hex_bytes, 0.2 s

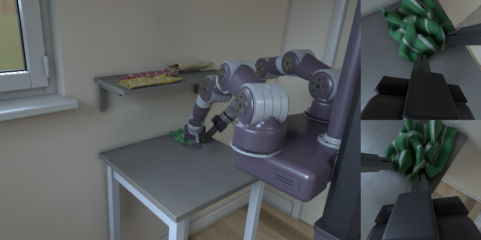R 163 608 1407, -61 78 10, 16 1 99, 2. L 89 607 1332, 0 78 62, 100 0 0, 2. Base. Camera 1407, 2 35 94, 100 -5 0

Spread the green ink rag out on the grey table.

80B7E57BB7FD7E57FEFED80E7FD7AE800800800FD0800800800
